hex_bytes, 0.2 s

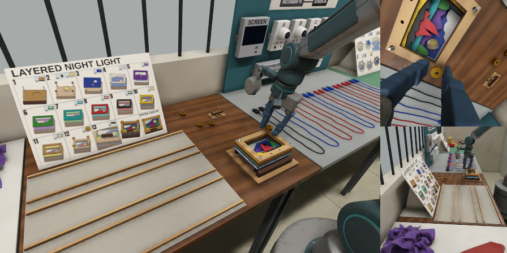R 285 419 606, -9 99 9, -70 -13 70, 33. Base. Camera 503, 3 59 81, 100 -5 0

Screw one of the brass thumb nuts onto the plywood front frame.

84C7F27FA7F88CE25EA15800800800
